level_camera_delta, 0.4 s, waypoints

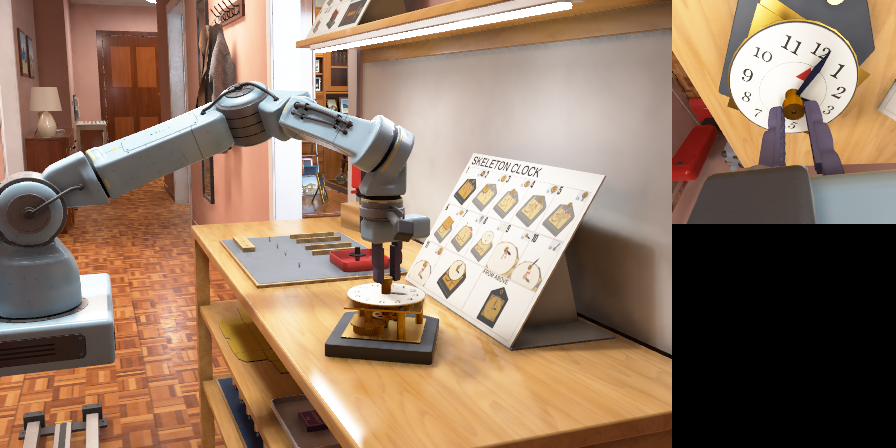R 71 274 1034, 1 100 -1, 88 0 47, 18. Base. Camera 387, 0 19 98, 100 0 0

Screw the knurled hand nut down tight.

R500500500500500500515 B500500500
